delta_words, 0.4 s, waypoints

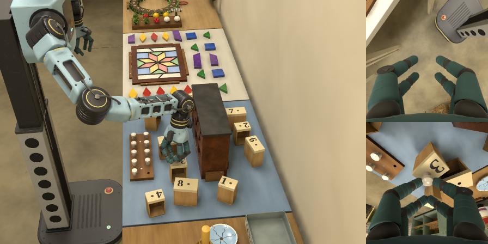R -39 1074 1088, -16 96 -24, 82 -1 -58, 14, tips 19 -14 130, 19 16 131, -19 6 127, -19 -4 127. L -497 1079 1854, 8 99 -6, -62 0 -78, 30, tips 19 23 131, 19 -23 131, -19 -23 131, -19 23 131. Base. Camera 1215, 0 64 77, 100 0 0

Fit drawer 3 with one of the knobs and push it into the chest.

R left 8 up 20 away 8 tipnear 6 ccw 9 tipright 10 close 14t500515494i501475488m500487493r500513493 L right 0 open 1t500500500i500500500m500500500r500500500 B500500500
